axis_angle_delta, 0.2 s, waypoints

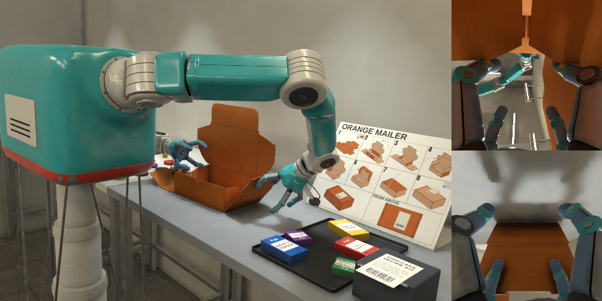R 455 -307 73, -1 69 -73, -71 51 49, 100, tips 0 -57 123, 57 0 123, 0 57 123, -56 0 123. L 455 43 118, 0 -100 -9, 67 7 -74, 84, tips 0 49 123, 49 0 123, 0 -48 123, -48 0 123. Base. Camera -454 -991 448, 70 68 -21, 71 -71 4

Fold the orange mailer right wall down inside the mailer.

right position: 0.1 4.7 1.2; rotation: 1.00 0.02 0.00 7.8; gripper: 10.0; thumb: 0.0 0.0 0.0; index: 0.0 0.0 0.0; middle: 0.0 0.0 0.0; ring: -0.1 0.0 0.0
left position: -0.2 0.0 -1.0; rotation: 0.18 -0.96 0.21 0.4; gripper: 8.9; thumb: 0.0 0.6 -0.1; index: 1.8 0.0 -0.3; middle: 0.0 0.0 0.0; ring: 0.0 0.0 0.0
base: 0.0 0.0 0.0
